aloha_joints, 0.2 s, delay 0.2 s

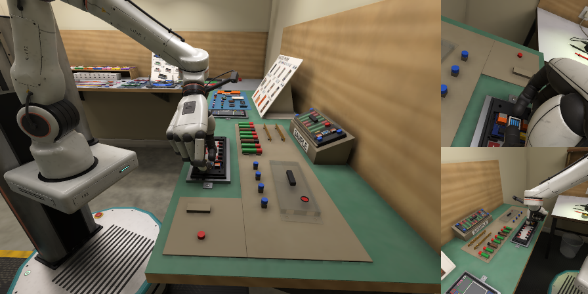R joints -26 6 118 -65 75 113, 554 77 843, 23 4 -97, 16 -99 0, 8, tips 24 44 154, 25 86 157, 9 62 95, -14 59 84, -31 57 76. Torso joints 347. Base. Camera 749 -343 1143, -32 83 -46, 93 37 1
[-0.450, 0.109, 2.053, -1.141, 1.313, 1.976, 0.06, 0.024, 0.044, 0.154, 0.025, 0.086, 0.157, 0.009, 0.062, 0.095, -0.014, 0.059, 0.084, -0.031, 0.057, 0.076, 0.347, 0.000, 0.000, 0.000]

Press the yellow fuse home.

[-0.449, 0.105, 2.049, -1.141, 1.320, 1.968, 0.08, 0.024, 0.042, 0.154, 0.025, 0.086, 0.157, 0.009, 0.062, 0.094, -0.014, 0.059, 0.084, -0.030, 0.058, 0.077, 0.347, 0.000, 0.000, 0.000]
